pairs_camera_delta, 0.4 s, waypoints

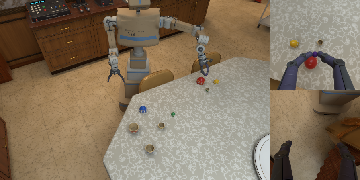R -183 -91 1763, 1 70 72, 100 2 -3, 126, tips 0 -74 146, 0 74 147. L 619 -142 1600, 35 86 37, -73 50 -47, 13, tips 0 14 146, 0 -15 147. Base. Camera 1191, -1 -70 -71

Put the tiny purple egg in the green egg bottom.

R: position x=+0 y=+0 z=+0 index index_x=+0 index_y=+0 index_z=+0 | L: position x=+17 y=+71 z=+17 grip=-13 thumb thumb_x=+0 thumb_y=-2 thumb_z=+0 index index_x=+0 index_y=+4 index_z=-1 | base forward=+0 left=+0 turn_left=+0.0
